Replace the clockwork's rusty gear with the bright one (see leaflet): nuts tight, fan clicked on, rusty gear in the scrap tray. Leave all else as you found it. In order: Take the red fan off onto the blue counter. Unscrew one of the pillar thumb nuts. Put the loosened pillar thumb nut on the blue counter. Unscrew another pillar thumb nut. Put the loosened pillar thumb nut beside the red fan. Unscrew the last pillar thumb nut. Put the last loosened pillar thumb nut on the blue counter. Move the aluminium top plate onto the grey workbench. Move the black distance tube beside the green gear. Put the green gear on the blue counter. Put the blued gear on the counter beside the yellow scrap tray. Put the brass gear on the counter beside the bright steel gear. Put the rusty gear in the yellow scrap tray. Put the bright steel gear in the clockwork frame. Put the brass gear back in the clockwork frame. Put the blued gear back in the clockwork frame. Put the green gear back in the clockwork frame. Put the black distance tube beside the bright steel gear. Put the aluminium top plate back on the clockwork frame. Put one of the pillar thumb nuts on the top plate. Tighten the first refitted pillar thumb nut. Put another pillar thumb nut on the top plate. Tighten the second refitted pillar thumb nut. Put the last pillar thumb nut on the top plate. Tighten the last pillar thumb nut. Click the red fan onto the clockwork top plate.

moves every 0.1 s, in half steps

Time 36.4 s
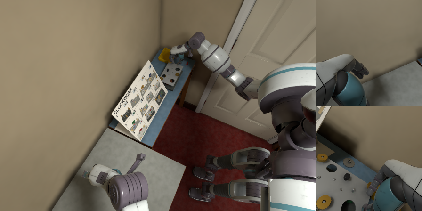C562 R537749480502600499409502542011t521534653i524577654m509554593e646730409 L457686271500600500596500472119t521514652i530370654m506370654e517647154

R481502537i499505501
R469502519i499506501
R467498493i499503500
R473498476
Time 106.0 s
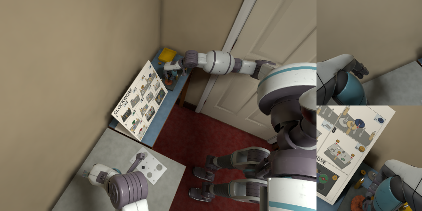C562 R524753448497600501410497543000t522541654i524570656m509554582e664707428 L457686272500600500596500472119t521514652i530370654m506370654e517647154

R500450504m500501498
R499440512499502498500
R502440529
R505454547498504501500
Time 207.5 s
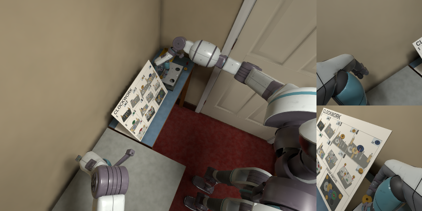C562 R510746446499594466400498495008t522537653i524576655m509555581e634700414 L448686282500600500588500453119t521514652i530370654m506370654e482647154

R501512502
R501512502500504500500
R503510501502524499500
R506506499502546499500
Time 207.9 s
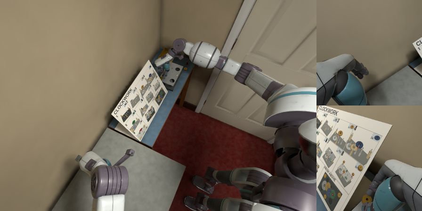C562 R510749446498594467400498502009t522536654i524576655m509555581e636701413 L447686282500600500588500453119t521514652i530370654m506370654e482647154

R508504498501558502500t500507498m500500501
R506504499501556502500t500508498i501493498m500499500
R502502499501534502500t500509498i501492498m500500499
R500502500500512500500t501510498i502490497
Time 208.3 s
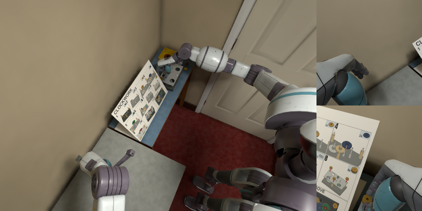C562 R510749446486594470407498537008t521537653i524576655m509555581e648701411 L448686281500600500588500453119t521514652i530370654m506370654e482647154

Rt501509498i501492498m500501498
Rt502506499i501495499m500500499
R500502500
Rt501508498i501493498
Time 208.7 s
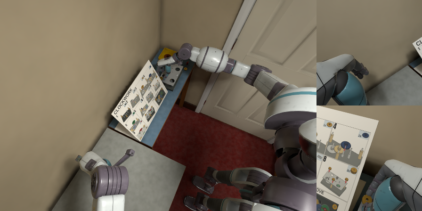C562 R510749446486594470407498538009t522537653i524576655m509556579e648701411 L448686282500600500588500453119t521514652i530370654m506370654e482647154

Rt501507498i501494498
Rt500502500i500498500
Rt500499500i500501500
hold
Rt500499500i500501500
Rt500499500i499501500
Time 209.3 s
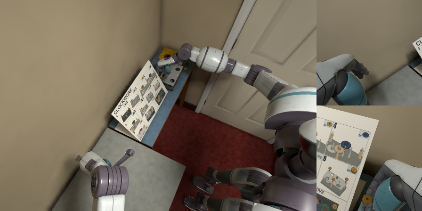C562 R510749446486594470407498538011t521535653i524577655m509555579e648701411 L448686282500600500588500453119t521514652i530370654m506370654e482647154

Rt500497500i499503500
Rt500495500i499504500
Rt501497500i500504500m500500502
Rt500501500m500499506
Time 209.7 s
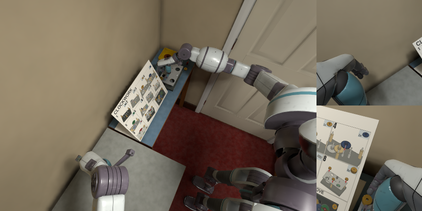C562 R510750446486594470407498538017t521531654i523581655m509555580e648701411 L448686282500600500588500453119t521514652i530370654m506370654e482647154

R503500501t500503500m500499505
R524498507500500496500m500499509
R546496514498500492500
R549496508498500492500m500500506
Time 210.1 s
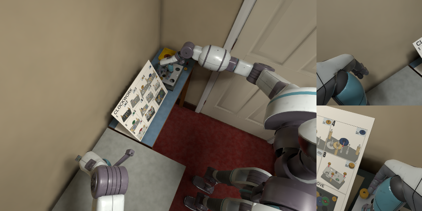C562 R516749448489595469407501538015t521534654i523585656m509554590e651699412 L447686282500600500588500453119t521514652i530370654m506370654e482647154

R539500488i500497499
R520502469i500496499
R501500459i500497499
R481500460
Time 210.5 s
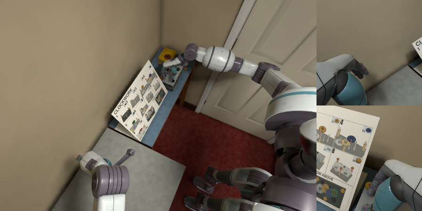C562 R520749442490595469408502538012t521534654i524577654m509554592e658697412 L448686282500600500588500453119t521514652i530370654m506370654e482647154

R464500467i499503500
R458502489i499506501
R462504509i499508502
R478504532i498509502
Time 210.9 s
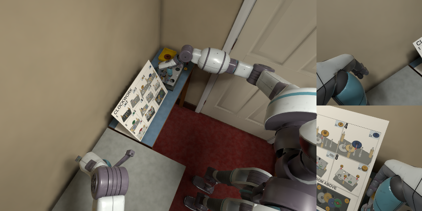C562 R513749439490595469407503537011t521534654i524576653m509554592e651700411 L448686281500600500588500453119t521514652i530370654m506370654e482647154

R497502545i498510502
R516502548i498507501
R533502537
R538500512i500497499
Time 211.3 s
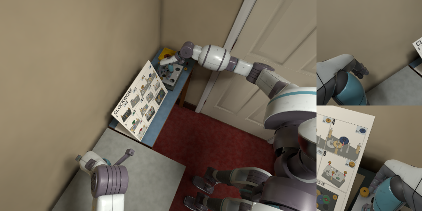C562 R516750447490594469407503537017t521534654i522588656m509554592e651699413 L447686282500600500588500453119t521514652i530370654m506370654e482647154

R534498491i500496499
R519498472i500496500
R501500459i500496500
R479502457i500497500
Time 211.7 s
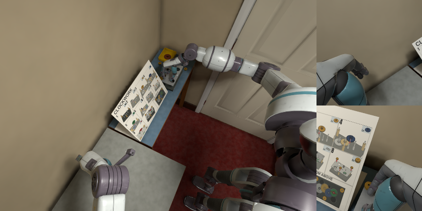C562 R521749442490595469408503538012t521534654i523578654m509554592e658697412 L448686282500600500588500453119t521514652i530370654m506370654e482647154

R463502465i500501500
R457502487i499506501
R461502507i499508502
R478502530i498510502
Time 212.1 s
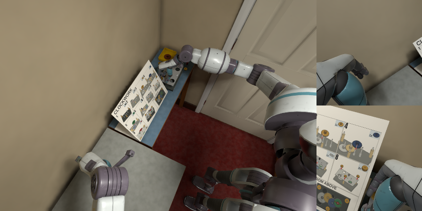C562 R513749440490595469407503537012t521534654i524578655m509554592e651700411 L447686281500600500588500453119t521514652i530370654m506370654e482647154

R495502546i498510502
R518502547i498506500
R534502534
R538500512i500497499
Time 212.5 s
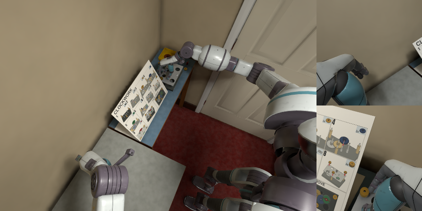C562 R517750448490594469407503538016t521534654i522587655m509554592e651699412 L448686282500600500588500453119t521514652i530370654m506370654e482647154

R534498491i500496499
R519498472i500496500
R499500460i500496500
R480500458i500496500
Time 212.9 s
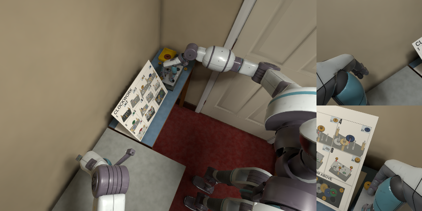C562 R521749444490595470408503539013t521534654i523581655m509554592e658697412 L448686282500600500588500453119t521514652i530370654m506370654e482647154

R464500462
R458502486i499505501
R459504508i499507501
R476504531i499509501
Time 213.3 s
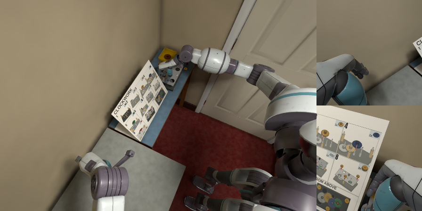C562 R513749440490595469407503537011t521534654i524577654m509554592e651700411 L447686281500600500588500453119t521514652i530370654m506370654e482647154

R495502546i498510502
R518502547i498507501
R535502536
R540500511i500497499
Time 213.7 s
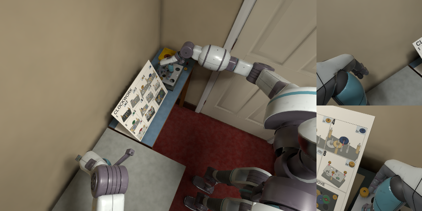C562 R517750448490594469407503538016t521534654i522587655m509554592e651699412 L448686282500600500588500453119t521514652i530370654m506370654e482647154

R533498489i500496499
R519498472i500496500
R500500462
R479502457i501496500
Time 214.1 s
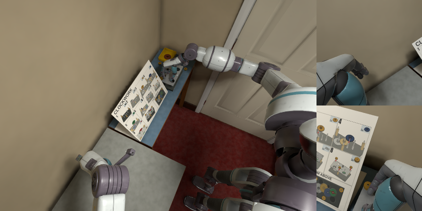C562 R521749444490595470408503539013t521534654i523581655m509554592e658697412 L448686282500600500588500453119t521514652i530370654m506370654e482647154

R463500461
R458500484
R459502508i499507501
R477504533i498508501
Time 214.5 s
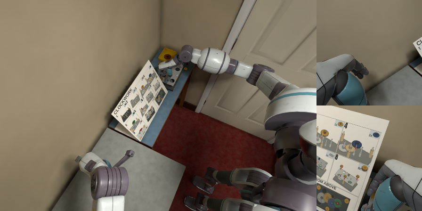C562 R512749440490595469407503537012t521534654i524579655m509554592e651700411 L447686281500600500588500453119t521514652i530370654m506370654e482647154

R496502543i498507501
R519502544
R534500534
R540498511i500496499
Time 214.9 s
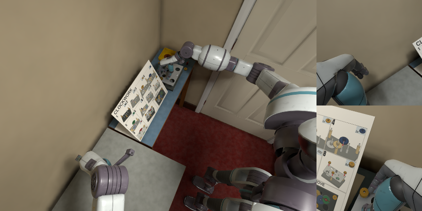C562 R516749447490595469407503538016t521534654i522587656m509554592e651699412 L447686282500600500588500453119t521514652i530370654m506370654e482647154

R535498488i500496499
R519500472i500496499
R500502462
R479502457
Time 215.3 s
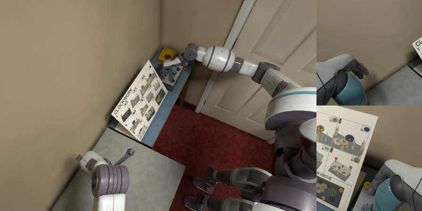C562 R521749443490595469408503539012t521534654i523578654m509554592e658697412 L448686282500600500588500453119t521514652i530370654m506370654e482647154

R462500459i500501500
R458500484i499505501
R461502507i499507502
R480502531i499507502
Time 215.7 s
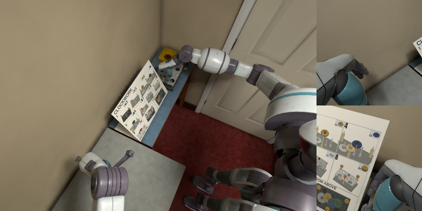C562 R512749440490595469407503537013t521534654i523580654m509554592e651700411 L447686281500600500588500453119t521514652i530370654m506370654e482647154

R497502540501500502500
R497504533503500505500i499504501
R489504517503500510500i499499500
R489502506i499498499
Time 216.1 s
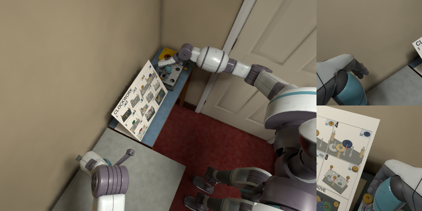C562 R511750445486594470407498537015t521534654i523585656m509554592e649701411 L448686282500600500588500453119t521514652i530370654m506370654e482647154

Ri500497499m499500501
hold
hold
Ri500499500
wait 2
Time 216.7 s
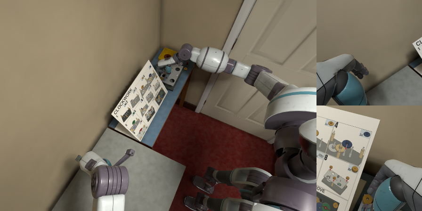C562 R511750445486594470407498537014t521534654i523582655m508554593e649701411 L448686282500600500588500453119t521514652i530370654m506370654e482647154

hold
R518498513500490496500
R540496524497480490500
R545496517496484493500
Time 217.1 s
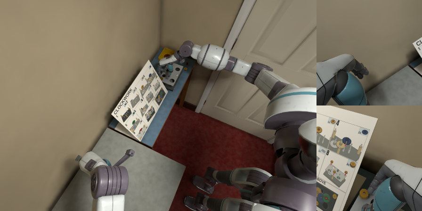C562 R516749448492595469404502529015t521534654i523584655m508554593e649699413 L447686282500600500588500453119t521514652i530370654m506370654e482647154

R537500494
R523500472
R508498460
R485500454i500498500
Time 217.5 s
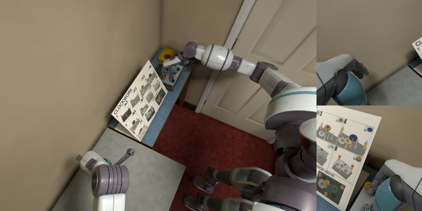C562 R521750443493595468404502529012t521534654i523579655m508554593e655697413 L448686282500600500588500453119t521514652i530370654m506370654e482647154

R467498459i500501500
R459500483
R460502506i499506501
R475502529i499507501
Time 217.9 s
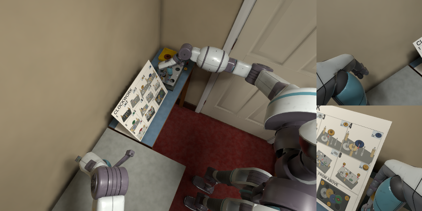C562 R513749440493594468404502528011t521534654i524577654m508554593e649700412 L447686281500600500588500453119t521514652i530370654m506370654e482647154

R493502542i498508501
R514502547i498507501
R530504539
R539504518i499498500
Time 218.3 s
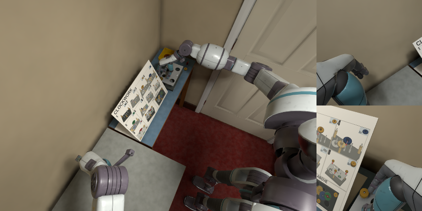C562 R517750448493594468404503528016t521534654i522587655m508554593e648699413 L447686282500600500588500453119t521514652i530370654m506370654e482647154

R536500495i500496500
R522498473i500496500
R506500460i501496499
R484502457i501496499
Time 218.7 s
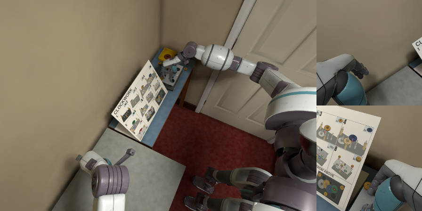C562 R521749445493595469404502529014t521534654i523582655m508554593e655697413 L448686282500600500588500453119t521514652i530370654m506370654e482647154

R466500457
R458500481i499504501
R459502504i499507502
R470500529
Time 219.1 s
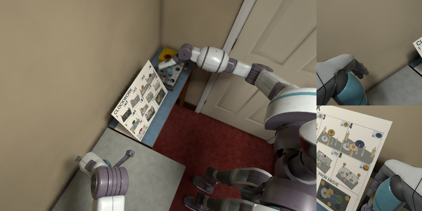C562 R514749439493594468404502528010t521534654i524575654m508554593e649700412 L448686281500600500588500453119t521514652i530370654m506370654e482647154

R484502542i498509502
R490506532503500505500
R492508515503500510500i498503500
Ri500500499
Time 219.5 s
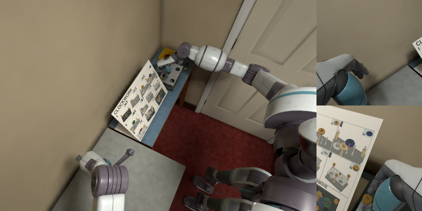C562 R511750446490594469404499528015t521534654i523584655m508554593e646701412 L448686282500600500588500453119t521514652i530370654m506370654e482647154

R499498498502500504500i500498500
R499500498i500498500
hold
hold
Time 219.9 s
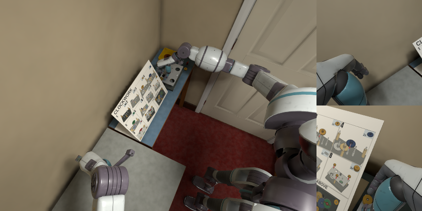C562 R510750445489595469404497528014t521534654i523582655m508554593e646701411 L448686282500600500588500453119t521514652i530370654m506370654e482647154

hold
hold
hold
Rt500504500i501495500
Rt500506500i501493500
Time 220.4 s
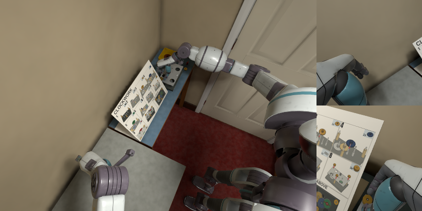C562 R510750445488595469404497528011t521536654i523580655m508554593e646701412 L448686282500600500588500453119t521514652i530370654m506370654e482647154

Rt500506500i501493500
Rt500501499i500498499
Rt500507498i501492498m500500499
Rt501514496i502486496m501500496
Rt502519495i503481494
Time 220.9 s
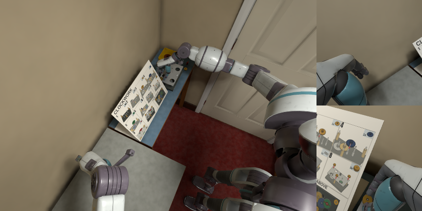C562 R510750445489595469404497528007t521538653i524577655m509554590e646702412 L448686282500600500588500453119t521514652i530370654m506370654e482647154

Rm500500496
Rt502519495i503482494m500500496
Rm500500496
Rm500500496
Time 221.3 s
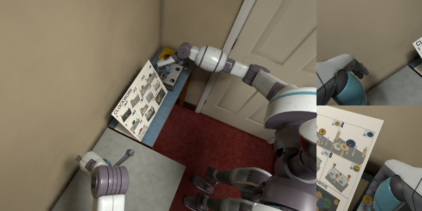C562 R510750445489595469404497528006t521538653i524576655m509554585e646702412 L448686282500600500588500453119t521514652i530370654m506370654e482647154

hold
Rm500500496
R502502499500516500500
R504502498502542499500m500500496
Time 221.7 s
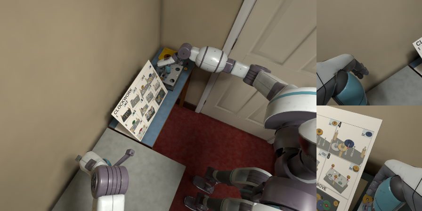C562 R510750445487594470405498532007t521538653i524576655m509554582e647702411 L448686282500600500588500453119t521514652i530370654m506370654e482647154

R505502497502560499500
R504502495500566500500t505518495m500501498
R503502496501552502500
R498502496503528501500
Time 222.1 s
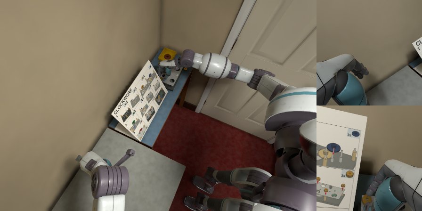C562 R511750445476594477426498567006t518539653i524576655m509555579e654705407 L448686282500600500588500453119t521514652i530370654m506370654e482647154

hold
R497502499t508518495m500501500
hold
hold
R496502497500516500500
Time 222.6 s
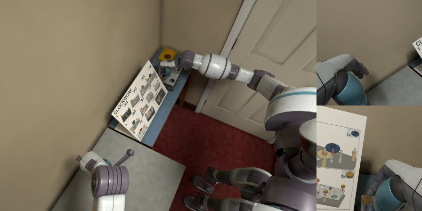C562 R511750445475595479430497571006t518539653i524576655m509556579e654706406 L448686282500600500588500453119t521514652i530370654m506370654e482647154

R498502496500528500500t509518495
R498502496500522500500
hold
hold
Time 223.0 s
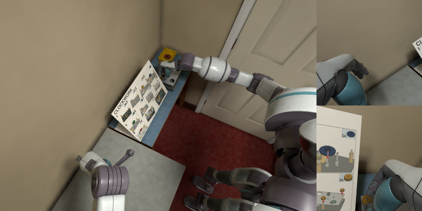C562 R511750445473595482439498579006t518539653i524575655m509556579e654710403 L448686282500600500588500453119t521514652i530370654m506370654e482647154

Rt511518495
hold
hold
Rt505509498i501492498
Rt499500500i500499500
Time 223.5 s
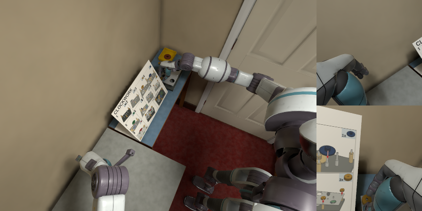C562 R511750445473595482439498579007t518538653i524576655m509556579e654710403 L448686282500600500588500453119t521514652i530370654m506370654e482647154

Ri500501500
Rt501500500
R497502499t501500500i500501500
Rt502499500i500501500
Rt502496500i500505500
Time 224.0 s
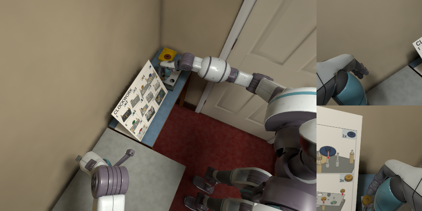C562 R511750445473595482439498579010t517536653i524578655m509556579e653710403 L448686282500600500588500453119t521514652i530370654m506370654e482647154

Rt502495500i499504500
hold
hold
R500502500500484500500
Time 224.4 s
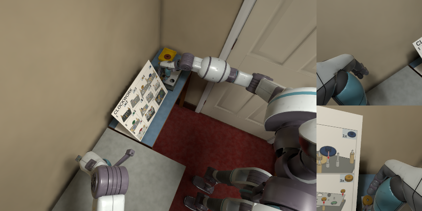C562 R511750445473595482438498578016t518532653i523581655m509556579e653710403 L448686282500600500588500453119t521514652i530370654m506370654e482647154

R498502501500454500500
R496502505500434500500t500499500
R496502509498430501500
R496500509496430502500e465460537
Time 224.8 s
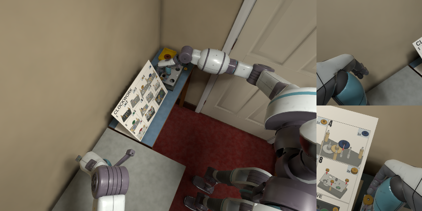C562 R511750445483595474413498548016t520532653i523582655m509556579e651700411 L448686282500600500588500453119t521514652i530370654m506370654e482647154

R497500506497452504500t497499500e469476523
R499498503499480503500
hold
Rt498501500
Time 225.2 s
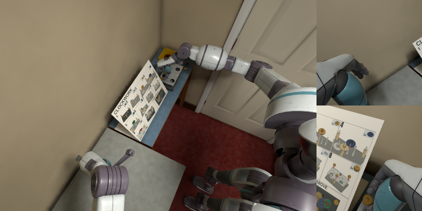C562 R511750445489595470404498529017t518532653i523582655m509556579e648697414 L448686282500600500588500453119t521514652i530370654m506370654e482647154

hold
hold
Rt503502500i500498500m500498511
Rt504505500i501494500m500498514
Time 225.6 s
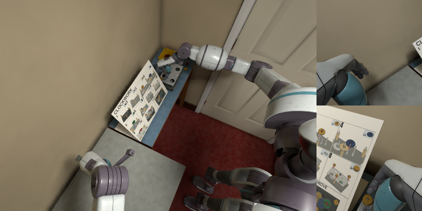C562 R511750445488595470404497529014t519533653i523581655m509554585e648697414 L448686282500600500588500453119t521514652i530370654m506370654e482647154

Rt503506500i500493500
Rt502505500i501493500
Rt501504500i500499499
Rt501505499i501492498
R500502500t501511497i502486496m500500497
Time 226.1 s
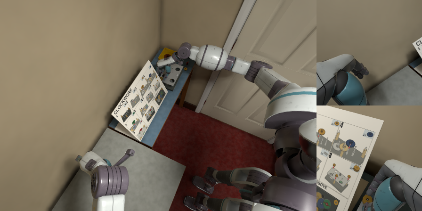C562 R510750445488595470404497529008t521537654i524577656m509554592e648697414 L448686282500600500588500453119t521514652i530370654m506370654e482647154

Rt502517494i503479493m500499496
Rm500500496
Rt502518495i503480493m500500496
Rm500500496
